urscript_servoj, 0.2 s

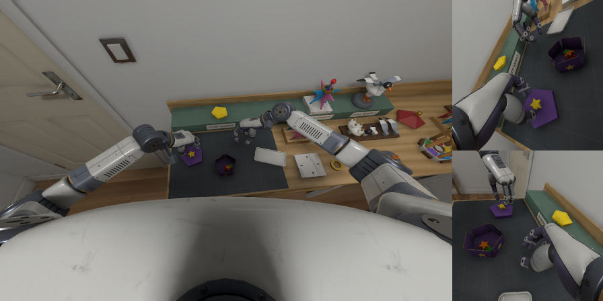R joints 40 38 -59 91 87 -57 -17, 475 -74 72, -35 23 -91, 54 84 0, 21, tips 15 29 124, 24 64 125, 7 65 125, -10 41 66, -21 39 59. L joints 16 50 -42 118 47 -55 -1, 430 162 66, 0 0 -100, -66 75 0, 37, tips 15 -21 124, 23 -73 125, 6 -73 126, -10 -40 66, -21 -39 60. Torso joints 779. Base. Head 0 62. Camera 114 0 671, 46 0 -89, 0 -100 0
servoj([0.6981, 0.6635, -1.0252, 1.5940, 1.5146, -0.9981, -0.2921]) # right
rq_move(200) # right
set_thumb([0.015, 0.029, 0.124]) # right
set_index([0.024, 0.064, 0.125]) # right
set_middle([0.007, 0.065, 0.125]) # right
set_ring([-0.010, 0.041, 0.066]) # right
set_little([-0.021, 0.039, 0.059]) # right
servoj([0.2732, 0.8781, -0.7366, 2.0657, 0.8220, -0.9525, -0.0096]) # left
rq_move(157) # left
set_thumb([0.015, -0.021, 0.124]) # left
set_index([0.023, -0.073, 0.125]) # left
set_middle([0.006, -0.073, 0.126]) # left
set_ring([-0.010, -0.040, 0.066]) # left
set_little([-0.021, -0.039, 0.060]) # left
set_torso([0.779])
set_base([0.000, 0.000, 0.0000])
set_head([-0.0002, 1.0905])

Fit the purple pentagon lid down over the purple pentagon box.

servoj([0.6979, 0.6636, -1.0254, 1.5945, 1.5138, -0.9981, -0.2910]) # right
set_ring([-0.010, 0.041, 0.067]) # right
servoj([0.2632, 0.8717, -0.7479, 2.0415, 0.8187, -0.9268, -0.0319]) # left
set_index([0.024, -0.074, 0.125]) # left
set_middle([0.006, -0.074, 0.125]) # left
set_little([-0.020, -0.039, 0.060]) # left
set_base([0.000, 0.000, -0.0003])
